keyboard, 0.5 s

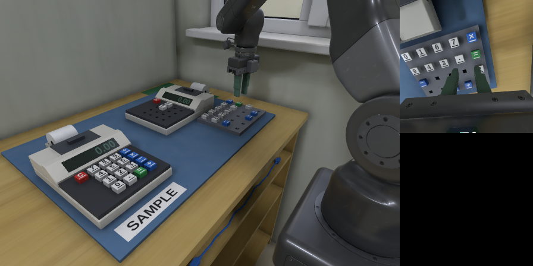R 145 290 786, -1 100 -1, 74 1 68, 30. Base. Camera 377, 1 50 86, 100 -1 0

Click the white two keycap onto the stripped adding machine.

> d30 f27 w6 q9
